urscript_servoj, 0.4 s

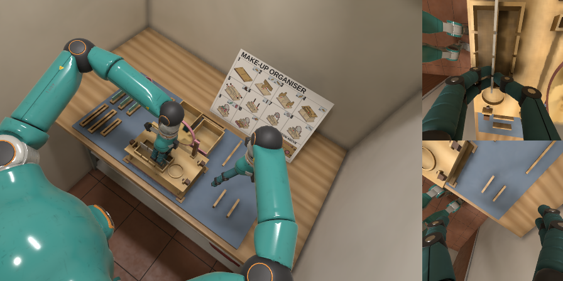R joints 141 59 -105 84 -58 87 -99, 539 -159 245, -1 -2 -100, 83 -56 0, 126, tips 0 -81 142, 12 80 143, -12 79 144. L joints 122 58 -88 108 -69 81 88, 438 91 127, -10 -2 -99, 96 25 -10, 0, tips 0 9 145, 12 -8 147, -12 -8 147. Torso joints 420. Base. Camera 136 -274 1020, 46 30 -84, 74 -64 17
servoj([2.4632, 1.0222, -1.8389, 1.4579, -1.0076, 1.5176, -1.7209]) # right
rq_move(0) # right
set_thumb([0.000, -0.081, 0.142]) # right
set_index([0.012, 0.080, 0.143]) # right
set_middle([-0.012, 0.079, 0.144]) # right
servoj([2.1230, 1.0047, -1.5446, 1.8764, -1.2083, 1.4082, 1.5300]) # left
rq_move(255) # left
set_thumb([0.000, 0.009, 0.145]) # left
set_index([0.012, -0.008, 0.147]) # left
set_middle([-0.012, -0.008, 0.147]) # left
set_torso([0.420])
set_base([0.000, 0.000, 0.0000])

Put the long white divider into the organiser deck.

set_middle([-0.012, 0.080, 0.143]) # right
rq_move(229) # left
set_thumb([0.000, 0.016, 0.145]) # left
set_index([0.012, -0.013, 0.146]) # left
set_middle([-0.012, -0.015, 0.146]) # left
set_base([0.000, 0.000, 0.0001])
